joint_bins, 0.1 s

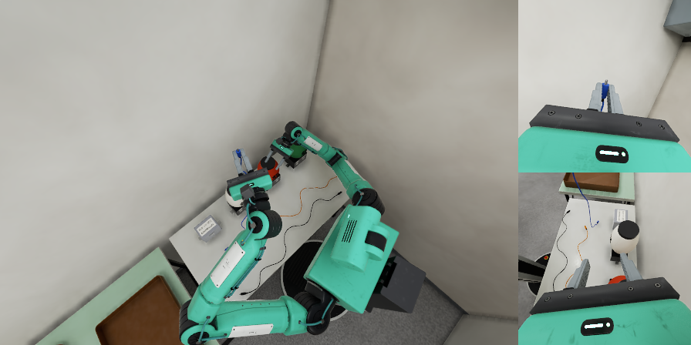R joints 48 41 -16 109 -83 97 -42, 559 -215 1176, 13 73 -67, 98 -1 18, 58. L joints 123 34 -57 109 61 -66 -124, 487 42 1668, 82 -57 9, -57 -82 0, 11. Torso joints 682. Base. Camera 210 264 2202, 32 -34 -88, -81 -59 -7

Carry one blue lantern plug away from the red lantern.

129 128 128 128 128 128 128 136 129 125 126 133 135 124 132 0 127 128 128 128
